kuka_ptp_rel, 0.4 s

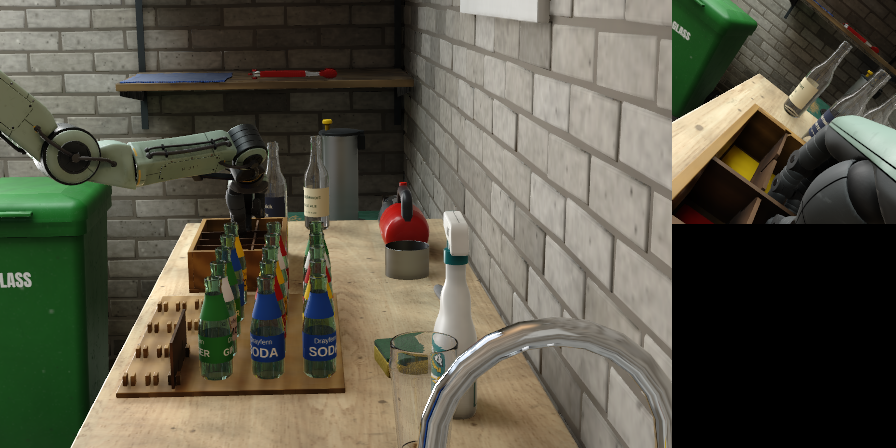R joints 44 40 54 42 -74 -68, 679 -365 973, 15 5 -99, 93 33 16, 2, tips 20 45 148, 31 66 150, 9 66 149, -13 52 68. Torso joints 770. Base. Camera -1303 -1178 1466, 93 29 -22, 29 -96 -1

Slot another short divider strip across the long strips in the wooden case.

PTP_REL {A1 0.39, A2 -1.71, A3 7.67, A4 -1.03, A5 -3.86, A6 4.35}
GRIP(8.7)
SET_thumb({thumb_x 0.1, thumb_y -3.8, thumb_z 0.5})
SET_index({index_x 0.2, index_y 3.6, index_z -0.1})
SET_middle({middle_x 0.1, middle_y 3.5, middle_z 0.2})
